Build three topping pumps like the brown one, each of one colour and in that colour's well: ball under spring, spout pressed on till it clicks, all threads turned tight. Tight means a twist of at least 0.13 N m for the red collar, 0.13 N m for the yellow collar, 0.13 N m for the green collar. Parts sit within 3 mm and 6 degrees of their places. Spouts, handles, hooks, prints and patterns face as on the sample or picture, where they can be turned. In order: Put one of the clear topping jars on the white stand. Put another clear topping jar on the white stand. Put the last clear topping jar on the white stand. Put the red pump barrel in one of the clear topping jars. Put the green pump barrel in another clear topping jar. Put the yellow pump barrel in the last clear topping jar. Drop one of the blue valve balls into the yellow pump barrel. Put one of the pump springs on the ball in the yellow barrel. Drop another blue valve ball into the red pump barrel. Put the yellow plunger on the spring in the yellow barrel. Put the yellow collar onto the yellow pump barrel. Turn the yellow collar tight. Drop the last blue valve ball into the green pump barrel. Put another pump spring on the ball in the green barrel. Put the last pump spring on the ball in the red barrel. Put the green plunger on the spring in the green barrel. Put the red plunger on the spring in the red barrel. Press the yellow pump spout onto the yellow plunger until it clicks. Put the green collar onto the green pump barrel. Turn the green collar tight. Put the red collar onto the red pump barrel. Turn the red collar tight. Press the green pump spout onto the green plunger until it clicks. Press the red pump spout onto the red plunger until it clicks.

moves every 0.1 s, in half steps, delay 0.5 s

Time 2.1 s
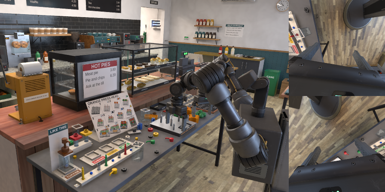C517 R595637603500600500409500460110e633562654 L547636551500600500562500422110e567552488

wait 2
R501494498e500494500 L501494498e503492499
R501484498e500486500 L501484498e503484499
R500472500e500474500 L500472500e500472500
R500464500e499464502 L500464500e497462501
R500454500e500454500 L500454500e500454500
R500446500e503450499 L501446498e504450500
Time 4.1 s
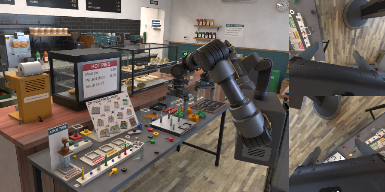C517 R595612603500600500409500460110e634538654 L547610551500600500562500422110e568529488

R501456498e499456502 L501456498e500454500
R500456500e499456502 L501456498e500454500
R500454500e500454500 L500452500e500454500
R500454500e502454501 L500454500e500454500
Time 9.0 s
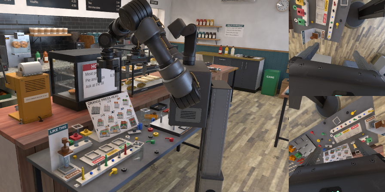C517 R490578605500600500421500438110e514503665 L457577544500600500581500441110e493493488

R493532548500526500500e519512534 L456496480
R492544570500538500500e525520548 L444492474e485510499
R491554589500548500500e525536562 L447492467e479514492
R489560597500554500500e525542566 L462494465e486512484
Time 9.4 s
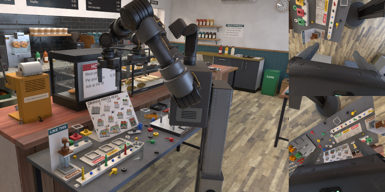C517 R491578606500600500421500438110e514503665 L458576544500600500581500441110e493493488

R486562598500556500500e529540562 L490500461
R488562599500556500500e529546562 L520504456
R490562598502556501500e525556562 L549504453
R492562599502556501500e525564562 L560504452
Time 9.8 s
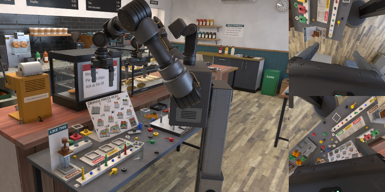C517 R489585616500600500411500455110e517505671 L449576539500600500581500441110e491494488

R494564600502556501500e528566559 L552504464
R494564600502556501472e532566557 L534504477e504504462
R496566601502556501500e534566553 L515502492
R498568602502556501500e539568551
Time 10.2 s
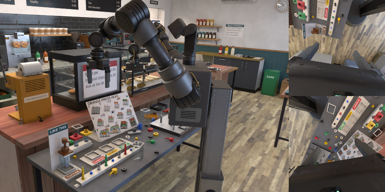C517 R487597635501600499400501490110e522514684 L448576532500600500581500441110e490495483

R502566602502556501500e544568547
R507566600502556501500e544564541
R511564598502556501500
R513566598502556501500
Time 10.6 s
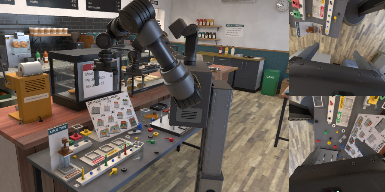C517 R486609654500600500404501527110e527526695 L457576525499600500581501441110e494494472

R512566600502556501500
R510566599502556501500
R512568600500556500500
R514566597502556501500
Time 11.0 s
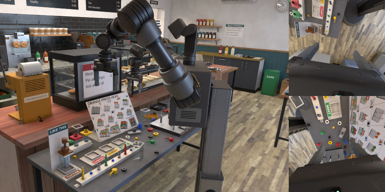C517 R487622673500600500421501561082e535539704 L457577526500600500581500441110e493495471

R518566597502556501500 L501500498
R523566597502558501500
R524566598502556501500e527548509
R527566597502556501500e523546507
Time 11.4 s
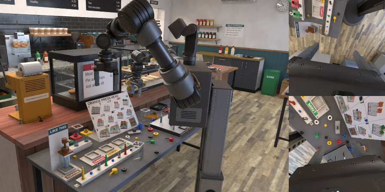C517 R489635692501600500448501586082e544552710 L457577525500600500581500441110e493495471

R530566596502556501500e517542506
R531566594502556501500
R532566592501556503500
R532566592501556503500
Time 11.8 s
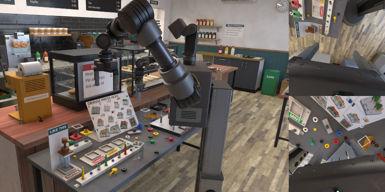C517 R493648710501600499484501599082e550561713 L457577525500600500581500441110e493495471

R532566592502556501500e481530497 Le500500500
R530564591502554501500
R525560578502548501500
R519550564502538501500
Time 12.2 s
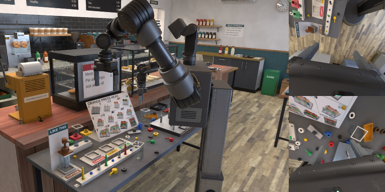C517 R500662729501600499520500598082e553569713 L457577525500600500581500441110e493495471

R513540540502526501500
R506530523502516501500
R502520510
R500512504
